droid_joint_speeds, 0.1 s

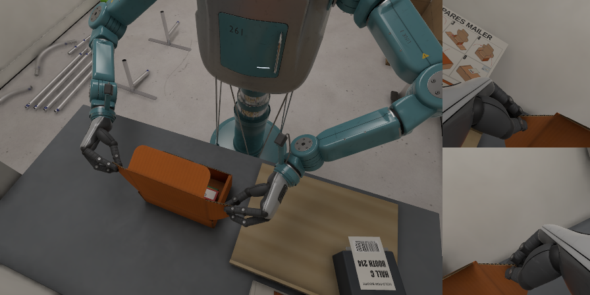R joints 36 54 -44 99 29 -11 107, 599 -216 938, 39 86 -32, 91 -42 0, 0, tips 15 39 123, 21 50 125, 3 51 125. L joints 82 45 -108 100 147 33 16, 605 97 936, 38 -87 -30, -92 -40 0, 0, tips 15 -41 124, 21 -51 126, 5 -53 125. Torso joints 287. Base. Camera 784 156 1499, -49 -20 -85, -34 94 -3

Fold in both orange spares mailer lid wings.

[-0.82, -0.83, 1.02, 0.53, -1.10, -0.94, 0.22, 1.00, 0.000, 0.000, 0.000, 0.000, 0.000, 0.000, 0.000, 0.000, 0.000, -0.10, -0.21, -0.01, 0.36, 0.52, 1.17, -0.35, 1.00, 0.000, 0.000, 0.000, 0.000, 0.000, 0.000, 0.000, 0.000, 0.000, 0.000, 0.000, 0.000, 0.00]
